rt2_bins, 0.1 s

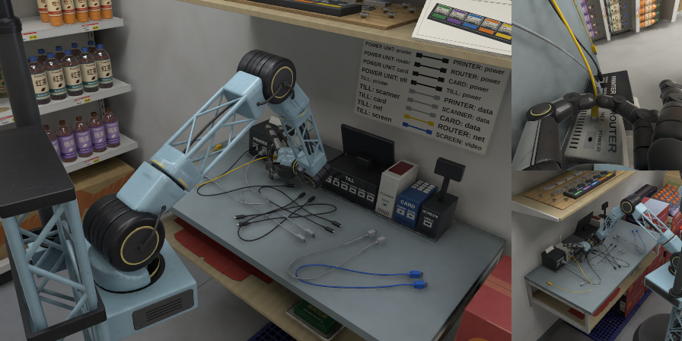R 730 429 64, -2 97 -23, 29 22 93, 0, tips 0 -14 158, 30 111 167, 0 9 160, -30 110 168. Base. Camera -126 -818 851, 47 73 -49, 85 -53 2

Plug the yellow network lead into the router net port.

0 128 128 127 125 127 122 255 128 128 128 128 127 129 128 127 127 128 127 128 128 128 128
